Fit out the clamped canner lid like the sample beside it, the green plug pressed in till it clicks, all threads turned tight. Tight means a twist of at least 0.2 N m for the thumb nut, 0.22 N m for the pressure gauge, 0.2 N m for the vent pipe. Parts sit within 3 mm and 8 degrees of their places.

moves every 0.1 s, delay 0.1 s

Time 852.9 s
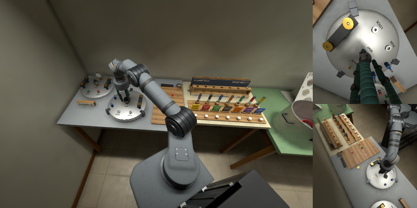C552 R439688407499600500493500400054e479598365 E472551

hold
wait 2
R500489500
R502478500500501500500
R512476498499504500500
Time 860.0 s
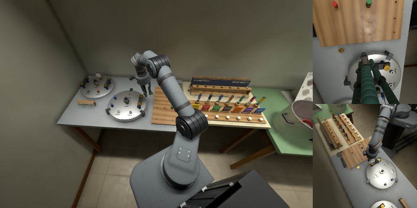C552 R476681417512599505564495423028e496589368 E472551

R449493522503468496500
R449496522503469495500
R450500522503469495500
R456506519503471494500
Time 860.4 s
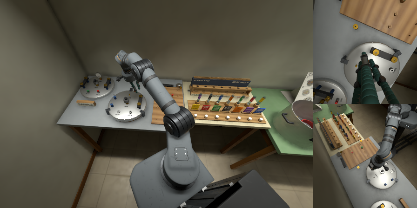C552 R457679426514598513589493455028e481595370 E472551

R465512515502475495500
R480516509502484496500
R493517505502492498500
R500512503
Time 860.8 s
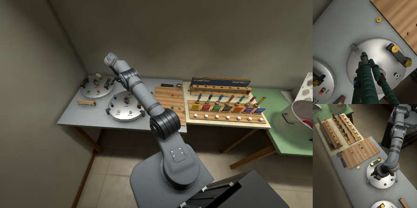C552 R443683431516597520598487488028e467608369 E472551

R501506501500499501500
hold
hold
R500500500
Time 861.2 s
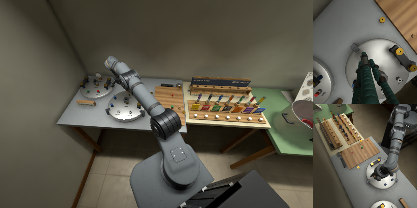C552 R442686432515597522599487491028e466609369 E472551

hold
hold
hold
R500507500
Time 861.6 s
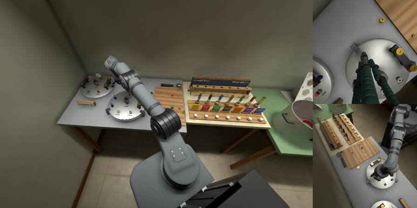C552 R442686432515597522599487491028e466609369 E472551

R500514500
R500516501
R500512501
R500507500
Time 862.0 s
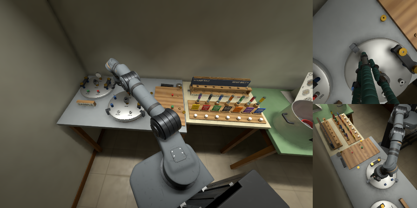C552 R442692432515597521599487491028e466613370 E472551

hold
hold
hold
R500502501
R501505501
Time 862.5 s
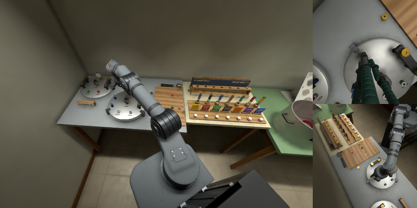C552 R442693432515597522599487491028e466613370 E472551

R500508500
R499509500
R500510500
R500509500
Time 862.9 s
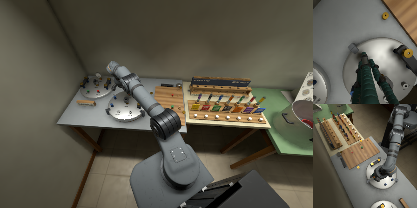C552 R442696432515597521599487491028e466616370 E472551

R500506500
hold
hold
R500501500500500500513
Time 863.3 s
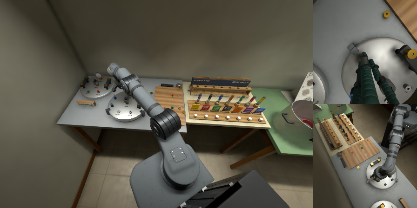C552 R442698433515596522599487491028e466616370 E472551

hold
hold
hold
hold
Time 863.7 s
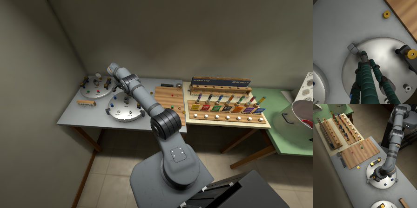C552 R442698433515596522599487491040e466616370 E472551

hold
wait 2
R498489498
R499477495500502500497e504484497
R509467491500507502500
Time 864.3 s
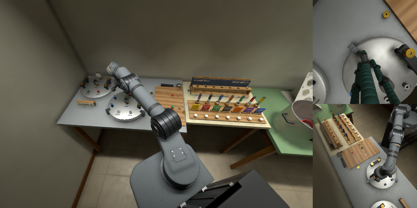C552 R442693431515596522599487490041e467613369 E472551

R523467488499513504500
R538472486499517506500
R546481483499519506500
R552487482498520506500
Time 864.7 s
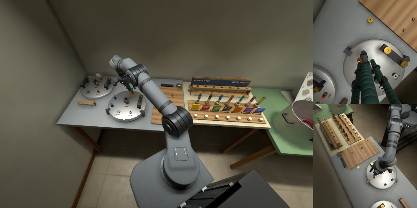C552 R455682426512597519595494468038e483597367 E472551

R552492482497520506497
R553496483497520505500
R553499483498520505497
R554501483498520505500
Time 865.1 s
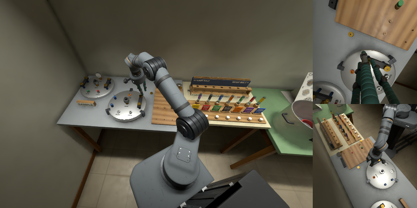C552 R475680419509599514584500445035e498588364 E472551

R553502483497520505500
R553504484497520504500e541494491
R552506485497520504497e540496491
R553509484497520504500e537494494
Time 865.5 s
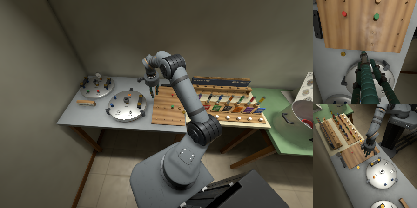C552 R497681412506599509564503423033e517582359 E472551

R552510485497520503500e535496494
R550512485496519503500
R549515485497519503500
R543519487497517502500
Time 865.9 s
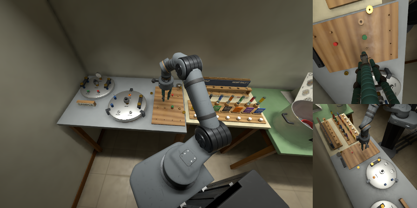C552 R520686406502600503538502408031e533581356 E472551

R534521490497514502500
R521520494498510501500
R510519497499507500500
R503512499
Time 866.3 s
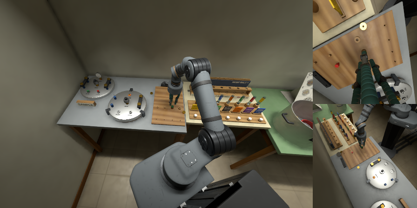C552 R532695402500600500519500402031e543585356 E472551

R501506500500501500500
hold
hold
hold
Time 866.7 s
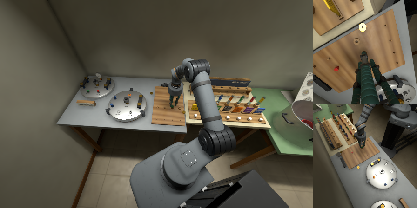C552 R533697402500600500518500402031e543586357 E472551

hold
R500509500
R501517499
R501518499
R501513500
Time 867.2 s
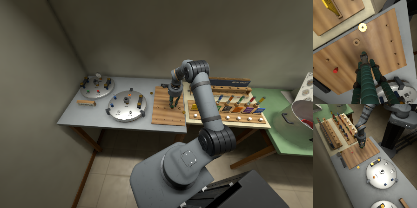C552 R533701401500600500518500402031e543589358 E472551

hold
R500502500
hold
R500500500500500500489
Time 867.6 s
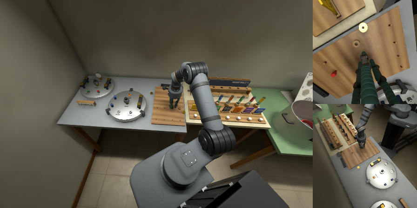C552 R533704401500600500518500402031e543590359 E472551

hold
hold
hold
R500500500500500500490
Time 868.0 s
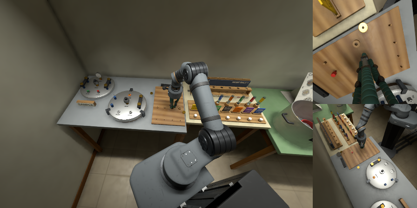C552 R533704402500600500518500402021e543590359 E472551

hold
hold
hold
hold
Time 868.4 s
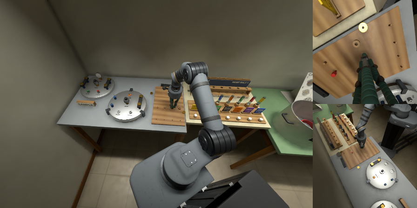C552 R533704402500600500518500402020e543590359 E472551

hold
hold
hold
R499488500
R496477499500499500500
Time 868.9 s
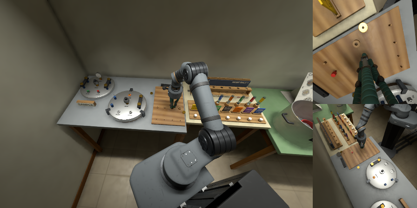C552 R533702401500600500518500402019e543589358 E472551

R483472497500498500500
R469473495500497500500
R457477494500497499500
R451481493499497499500e472493493
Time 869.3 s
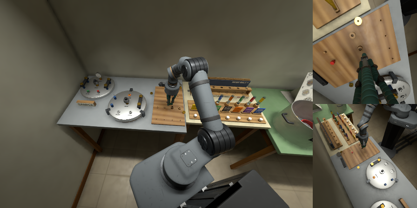C552 R521691400500600501522501402020e536581355 E472551

R448484492499497500500
R447486492500497500500
R447488492500496500500
R446489492500496500500
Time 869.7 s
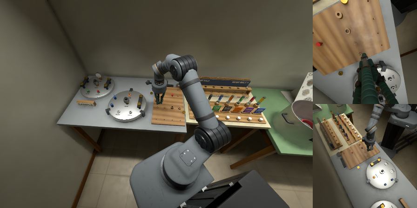C552 R501685397501600500526500403020e526580353 E472551

R447491492500496501500
R447492492500496501500
R446493492500497501500
R445494493500497500500
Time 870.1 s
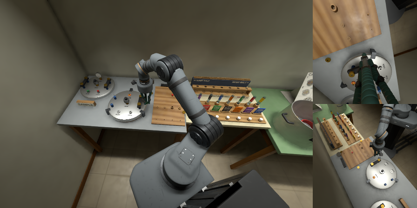C552 R476681393500600500532500405020e509580352 E472551

R445495493500496500500e465510500
R445496492500496500500
R447497491500496500500
R446499491500497501500
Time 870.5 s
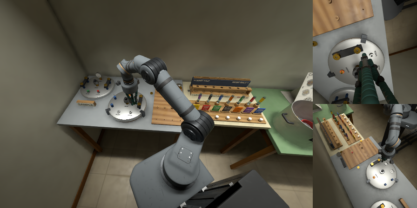C552 R452679389501600500537499407020e493584353 E472551

R446502492501497501500
R448506493501496500500
R455511494
R464516495500497501500
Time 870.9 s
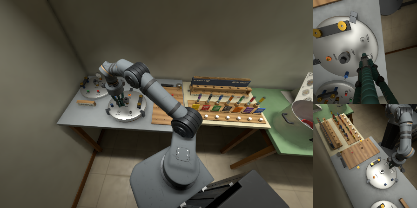C552 R433680386501600500541499409020e479589353 E472551

R480518497
R493517500
R500512501
R501506501
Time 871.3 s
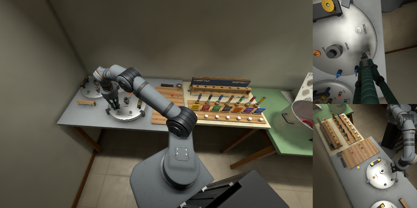C552 R425688385501600500543500410020e471595353 E472551

hold
hold
hold
R500505500
R500510500
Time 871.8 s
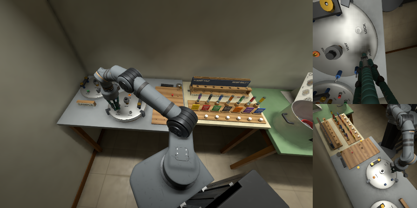C552 R425689386500600500543500410020e471596354 E472551

R500511500
R500509500
R500505500
R500502500
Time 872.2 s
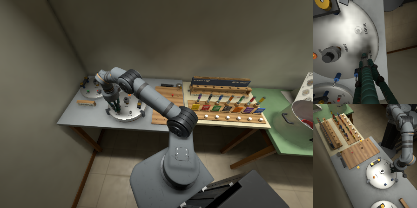C552 R425693385500600500543500410020e470598354 E472551

hold
hold
R500502499
R500504500
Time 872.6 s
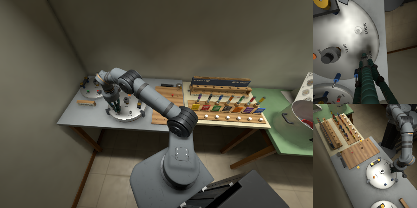C552 R425693385500600500543500410019e470599354 E472551

R500506500
R500507500e501507500
hold
hold
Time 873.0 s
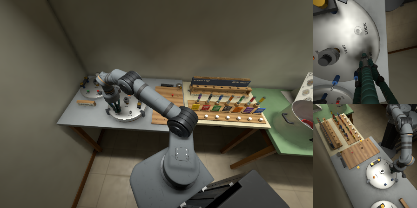C552 R425696385501600500543500410019e470601354 E472551

hold
R500502500
R500505500
R500506500
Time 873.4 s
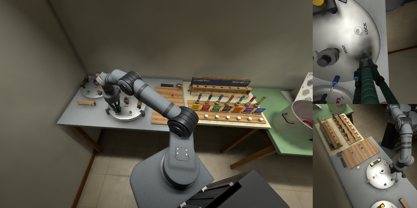C552 R425696385500600500543500410019e470601354 E472551

R500506500
R500509500
R500511500
R500513500
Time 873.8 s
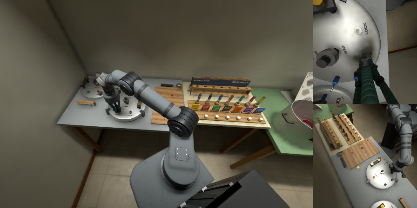C552 R425697386500600500543500410019e470602355 E472551

R500514500
R500515500
hold
hold
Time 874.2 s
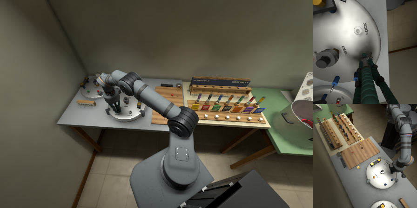C552 R424697386499600500543501410019e469602355 E472551

hold
R500509500
R500505500
R500501500
R500498500
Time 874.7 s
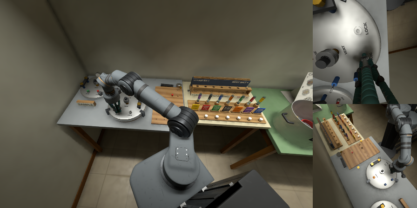C552 R425697386500600500543500410019e470601354 E472551

R500497500
hold
hold
R500497500501500500511
hold
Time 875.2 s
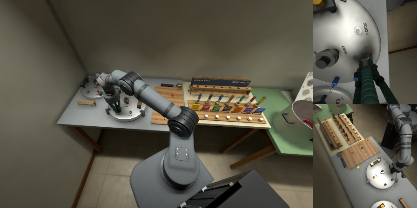C552 R426697385500600500543500410019e471601354 E472551

hold
hold
hold
hold
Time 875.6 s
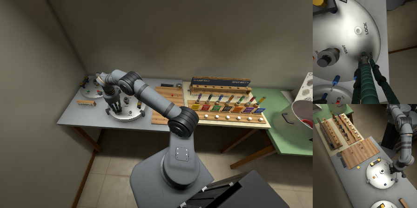C552 R425696385500600501543501410031e471601354 E472551

hold
hold
R501489500500501500500
R504477502500503500500
R517472508500506500500
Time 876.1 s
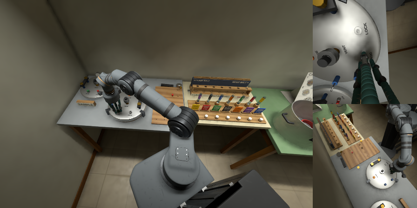C552 R426695385500600501542501409031e471600354 E472551

R531475514500510499500
R542481519500512499500
R546487520500512500500e535487507
R548492521500512500500e537492507
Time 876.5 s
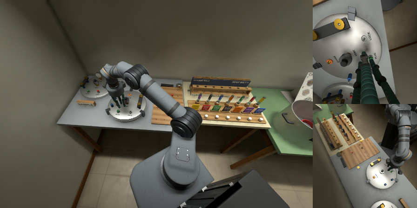C552 R437684391501600501530501405030e480591355 E472551

R549495522500512500500
R549497522500512499500
R549499522500513499500
R549501522500513500500
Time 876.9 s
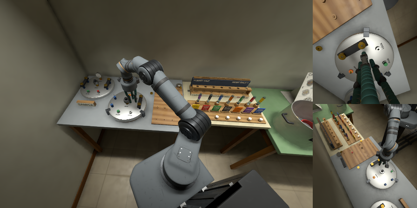C552 R460682401501600502510501401031e499588359 E472551

R550502522500513500497
R549503523501513500500
R549504522501513499500
R549505522500513499500
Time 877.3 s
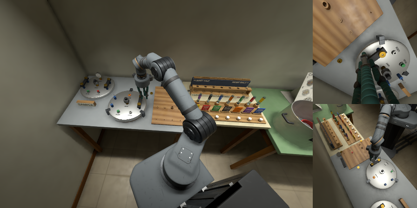C552 R479682409501600502493502400028e509587362 E472551

R548505522500512500500e528507511
R549506523501512500500e529509510
R549507522501512500500e527508511
R548508521501513500500e527510510
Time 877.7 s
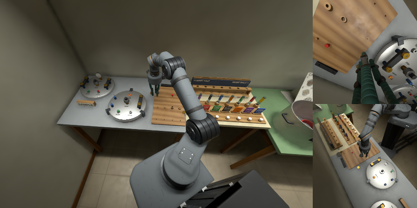C552 R500685419501600502475502403028e521589367 E472551

R548509522501513500500
R547510521501512499500
R546511521501511499500
R540513519501510500500
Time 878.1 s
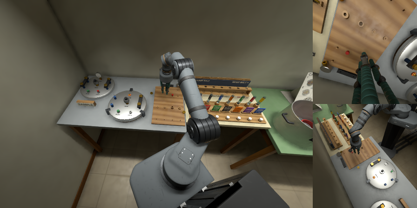C552 R523689429502600502455503411028e534596374 E472551

R533514515501509500500
R521514510501507500500
R509513505501504500500
R502509502501502499500
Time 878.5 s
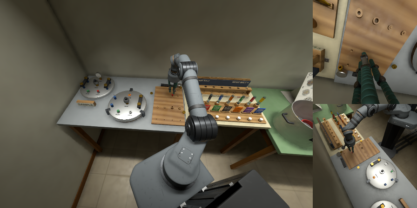C552 R535694434502600502445503416028e539601377 E472551

R501505501
hold
hold
hold
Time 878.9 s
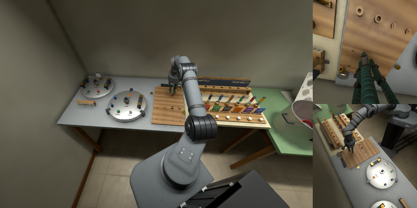C552 R536697435502600503444504417028e539603377 E472551

R500509500
R500518500
R500519500
R500513501
